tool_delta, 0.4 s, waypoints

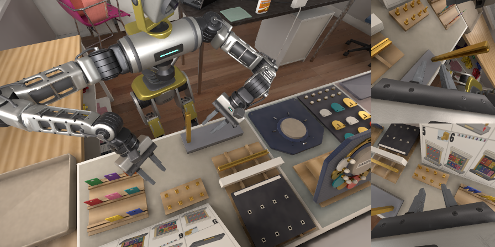R -107 534 165, 50 79 -36, -58 0 -81, 40. L 72 533 340, -65 73 -23, -67 -40 62, 34. Base. Camera 1491, -2 83 55, 100 3 0

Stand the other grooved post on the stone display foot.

R499501500500500499500 L482439480497501404500 B500500500
